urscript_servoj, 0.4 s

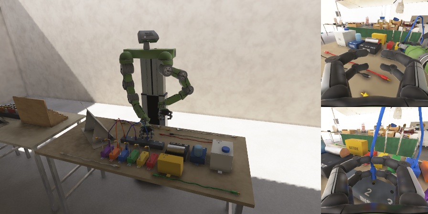R joints -45 -5 43 37 52 26 26, 590 194 95, 90 43 -6, 43 -90 4, 0, tips 19 -14 134, 18 1 129, -18 9 132, -18 -15 132. L joints -52 -68 28 111 63 92 -10, 334 271 143, 90 43 -7, 43 -90 -1, 25, tips 18 21 131, 18 -21 130, -18 -21 131, -18 21 130. Torso joints 721. Base. Camera 1695 691 827, -88 -30 -38, -31 95 -3
servoj([-0.7823, -0.0891, 0.7452, 0.6375, 0.9051, 0.4572, 0.4550]) # right
rq_move(255) # right
set_thumb([0.019, -0.014, 0.134]) # right
set_index([0.018, 0.001, 0.129]) # right
set_middle([-0.018, 0.009, 0.132]) # right
set_ring([-0.018, -0.015, 0.132]) # right
servoj([-0.9041, -1.1785, 0.4920, 1.9418, 1.0939, 1.5997, -0.1781]) # left
rq_move(204) # left
set_thumb([0.018, 0.021, 0.131]) # left
set_index([0.018, -0.021, 0.130]) # left
set_middle([-0.018, -0.021, 0.131]) # left
set_ring([-0.018, 0.021, 0.130]) # left
set_torso([0.721])
set_base([0.000, 0.000, 0.0000])

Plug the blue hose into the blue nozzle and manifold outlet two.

servoj([-0.7828, -0.0820, 0.7336, 0.6378, 0.8970, 0.4594, 0.4624]) # right
set_thumb([0.019, 0.010, 0.114]) # right
set_index([0.018, -0.026, 0.106]) # right
set_middle([-0.018, -0.021, 0.106]) # right
set_ring([-0.018, 0.017, 0.107]) # right
servoj([-0.9032, -1.1783, 0.4913, 1.9412, 1.0939, 1.5986, -0.1764]) # left
set_thumb([0.018, 0.020, 0.131]) # left
set_index([0.018, -0.020, 0.130]) # left
set_ring([-0.018, 0.022, 0.131]) # left
set_base([0.000, 0.000, 0.0001])
